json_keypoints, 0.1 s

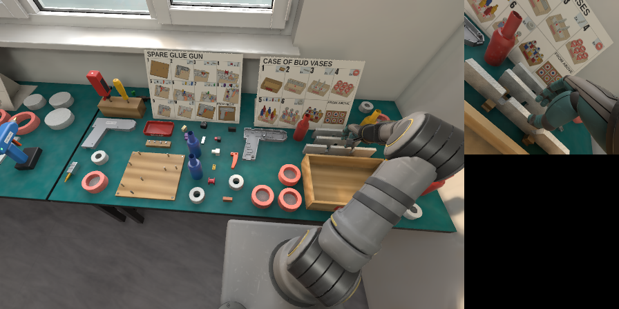R 528 -246 104, 0 0 -100, 100 0 0, 26, tips 12 20 104, 18 58 106, 3 59 105. Base. Head 4 57. Camera 9 163 771, 54 4 -84, 7 -100 0
{"arm": {"points": [528.4, -245.5, 224.1, 505.6, -245.5, 104.1, 551.4, -245.6, 104.1], "thumb": [12.5, 20.0, 104.2], "index": [17.7, 58.2, 105.6], "middle": [3.5, 58.7, 105.0]}, "base": [0.0, 0.0, 0.000], "head": [0.074, 1.001]}

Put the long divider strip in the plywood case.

{"arm": {"points": [528.3, -245.5, 214.3, 505.4, -245.3, 94.3, 551.2, -245.7, 94.3], "thumb": [12.2, 20.0, 104.6], "index": [17.7, 58.4, 105.7]}, "base": [0.0, 0.1, 0.000]}
